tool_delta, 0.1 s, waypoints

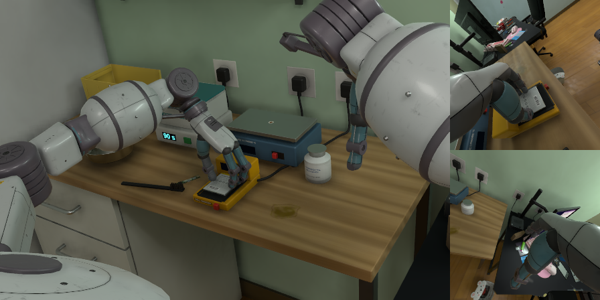R 201 410 738, 0 100 0, 78 0 63, 119, tips 21 -14 152, 30 130 154, 6 130 155. L -95 683 1139, -1 100 0, -82 -1 57, 47, tips 21 -26 153, 30 -91 155, 6 -95 155. Camera 734, -6 47 88, 99 13 0

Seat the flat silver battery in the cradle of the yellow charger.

R500500500 L500500509500500500485t501485497i500508499m500506499
